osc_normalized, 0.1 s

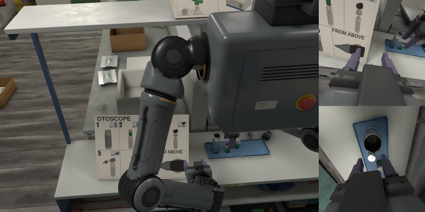R 344 -73 76, 0 0 -100, 100 0 0, 55. L 171 133 143, 90 -1 -44, -1 -100 0, 63. Base. Camera -581 321 1077, 78 -5 -63, -8 -100 -2

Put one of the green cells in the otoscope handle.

[0.001, 0.000, -0.031, 0.000, 0.000, -0.014, -0.17, 0.000, 0.000, 0.000, 0.000, 0.000, 0.000, -0.35, 0.000, 0.000, 0.000]
